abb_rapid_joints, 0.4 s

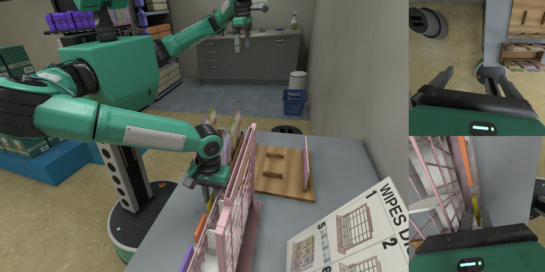R joints 102 38 -123 93 -81 64 -51, 626 -244 65, 0 0 -100, -98 -18 0, 19. L joints 121 63 -93 108 -69 108 -132, 496 350 393, 0 0 -100, 0 -100 0, 110. Torso joints 639. Base. Camera 875 -636 562, -46 72 -51, 87 49 -9
T_ROB_R: MoveAbsJ [101.7,38.4,-123.2,92.5,-81.3,64.2,-50.6], vmax, fine, tool0;
T_ROB_R: g_MoveTo 18.9;
T_ROB_L: MoveAbsJ [120.7,62.6,-93.3,107.6,-68.8,108.2,-132.0], vmax, fine, tool0;
T_ROB_L: g_MoveTo 110.0;
Set_torso [639.3];
Set_base [0.0,0.0,0.0];

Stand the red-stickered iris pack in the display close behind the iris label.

T_ROB_R: MoveAbsJ [102.3,38.6,-122.9,92.9,-81.0,64.8,-50.7], vmax, fine, tool0;
Set_base [0.1,0.0,0.0];
